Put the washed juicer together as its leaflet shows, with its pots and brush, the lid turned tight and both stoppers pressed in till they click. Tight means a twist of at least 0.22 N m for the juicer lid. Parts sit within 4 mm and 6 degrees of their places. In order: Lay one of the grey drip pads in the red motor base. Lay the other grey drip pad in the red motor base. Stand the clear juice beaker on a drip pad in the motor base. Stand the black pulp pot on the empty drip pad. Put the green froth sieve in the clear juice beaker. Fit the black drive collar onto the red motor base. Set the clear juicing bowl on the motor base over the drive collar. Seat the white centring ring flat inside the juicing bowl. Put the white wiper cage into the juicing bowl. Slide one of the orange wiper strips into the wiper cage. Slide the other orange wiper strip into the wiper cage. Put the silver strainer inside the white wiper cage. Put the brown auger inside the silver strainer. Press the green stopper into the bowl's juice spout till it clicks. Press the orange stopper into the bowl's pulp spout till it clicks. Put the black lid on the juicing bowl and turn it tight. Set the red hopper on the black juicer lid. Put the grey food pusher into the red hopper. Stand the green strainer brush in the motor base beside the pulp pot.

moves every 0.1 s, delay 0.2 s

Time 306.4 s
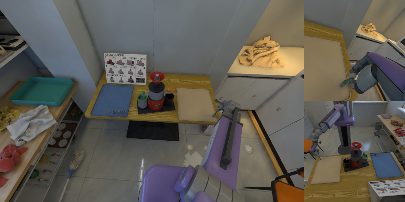C552 R632701391488598512567499574014t515530622i524557621m506560623r492531578l482532570e609646342 E505552

Ri500502501
Ri500500501
Ri500498499
Ri500496499
Ri500498499
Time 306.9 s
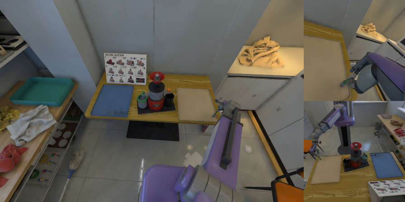C552 R632701391488598512567499574015t515530622i524560622m506560623r492531578l482532570e609646342 E505552

Ri500501500
hold
Ri500502501
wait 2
R500487500i500498499
R500475500i500495499
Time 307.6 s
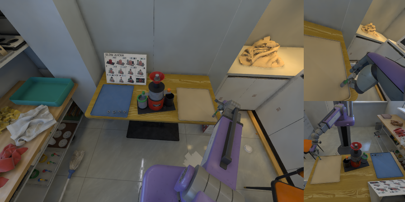C552 R632701391488598512567499574015t515530622i524560622m506560623r492531578l482532570e609646342 E505552

R500466499i500498499
R498466500i500501500
R486468505i500501500
R471472512i500496499
R456481518i500496499
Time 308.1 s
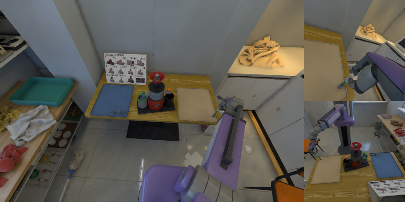C552 R632689392488598512567499574014t515530622i524558622m506560623r492531578l482532570e607635342 E505552

R447490521i500501500
R444496523i499500500
R443497523i500497499
R442497521500500501500t501505499i500497499m500498499r500500499l501500499
R441497518t500502500i501500500m500499500r499500500l501500500
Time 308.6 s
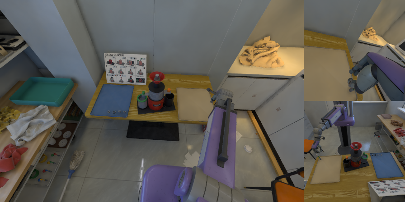C552 R609682401488599512567499574013t515530622i523555621m507560623r492531578l482532570e587630350 E505552

R440497515t500505501i500499500m500496501
R440497513t500504501m500497501
R439497510t500505500m500495500
R439497507t500506500m500494500
R438497504t500506500
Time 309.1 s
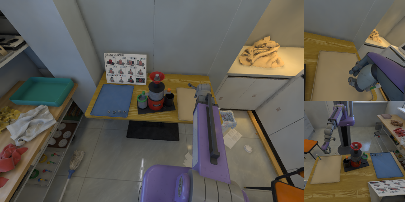C552 R581681409488599512568499574004t515536622i524552620m507556623r491531578l482532570e564629356 E505552

R439497501t500505500
R440497499t500502499i500499500m500498499r501500499
R439496497t500506497i499497499m499496498r501499497l501500498
R441496497r501499496l501499497
R444497497t500504498i500498499m500498499r500499496l501499496
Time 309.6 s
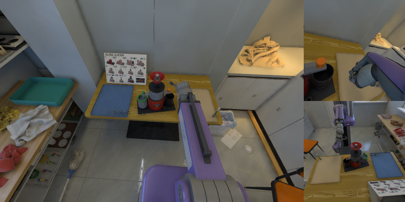C552 R551680410488599512567499574000t515541622i524552620m507551623r491531578l482532570e540628356 E505552

R457499497r500499496l501499497
R471501498r500499496l501500497
R486503499i499499500r500499496
R495505500
hold
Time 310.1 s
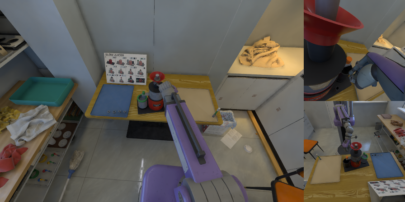C552 R529680409488599512567499574000t515542621i524551620m507551623r492530573l483531565e524628355 E505552

Rr500500498
hold
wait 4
R502499499
hold
hold
